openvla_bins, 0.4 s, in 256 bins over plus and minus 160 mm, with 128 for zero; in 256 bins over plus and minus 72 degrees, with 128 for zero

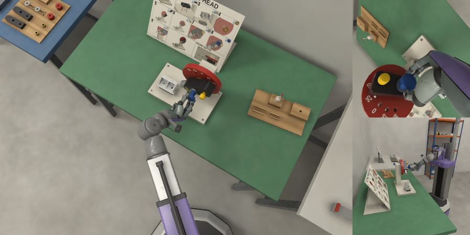R 53 -73 1047, 53 -82 22, 26 40 88, 31, tips 10 22 122, 26 68 123, 7 70 122, -8 28 64, -17 31 56. Base. Camera 1201, -1 -27 -96

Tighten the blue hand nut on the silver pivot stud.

128 128 128 144 102 135 43 130 129 127 128 128 128 128 128 128 128 128 128 128 128 128 128 128 128
